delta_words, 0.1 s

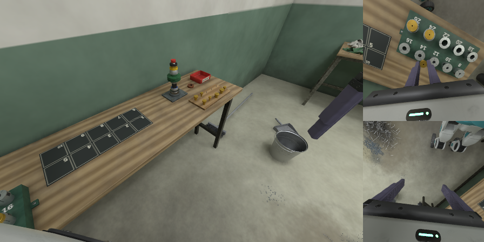R 361 221 180, 0 100 0, -98 0 21, 128. L -662 411 83, 0 100 0, -21 0 -98, 24. Base. Camera 546, 0 70 72, 100 0 0

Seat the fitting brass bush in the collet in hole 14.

L right 6 down 4 away 3 close 23
